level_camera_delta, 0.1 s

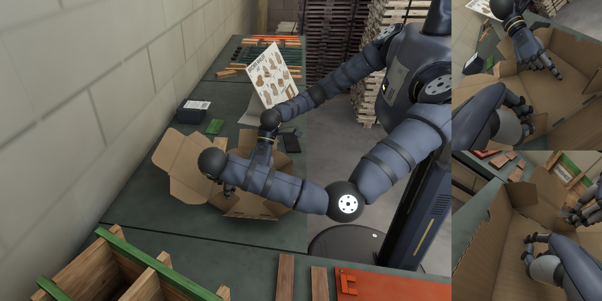R 104 702 797, -2 100 -7, -40 -8 -92, 0, tips 33 78 95, 34 109 122, 6 40 64, -10 38 59, -22 37 55. L -14 631 669, -1 100 0, -21 -1 -98, 0, tips 14 -37 124, 24 -51 125, 6 -49 125, -10 -42 56, -22 -41 51. Base. Camera 1528, -2 58 82, 100 4 0

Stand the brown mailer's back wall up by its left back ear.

R500510505505501499500t501500500i495488503m500500500r500500500l500500501 L518513496500500498500t504483494i498508497m499506497r500500500l501500500 B500500500
